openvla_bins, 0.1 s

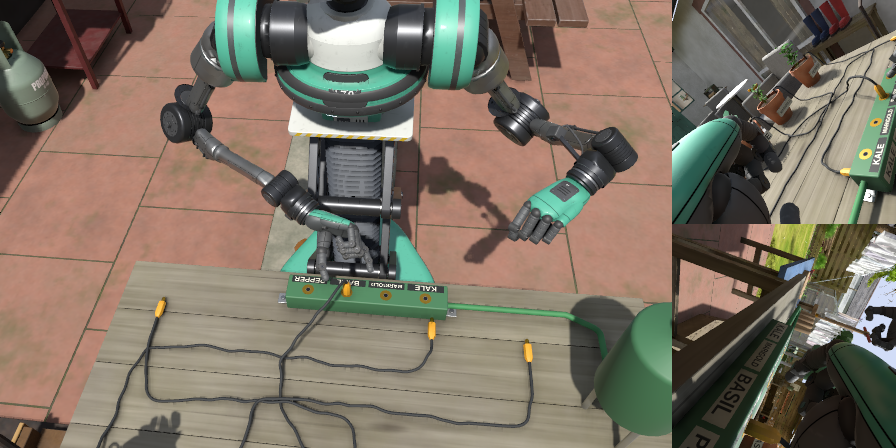R 23 95 1162, 20 94 -26, 98 -18 12, 53, tips 16 1 124, 15 94 125, 6 43 74, -10 40 66, -22 40 59. L 340 29 1041, -30 77 56, 76 -16 63, 18, tips 17 -24 106, 17 -70 108, 6 -43 74, -10 -40 66, -21 -39 60. Base. Camera 1035, -4 -63 -78

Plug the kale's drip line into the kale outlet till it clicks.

128 127 128 128 128 128 143 128 128 128 128 128 128 128 128 128 128 128 128 128 128 128 128 128 128 128 128 128 48 128 128 128 128 128 128 128 128 128 128 128 128 128 128 128 128 128 128
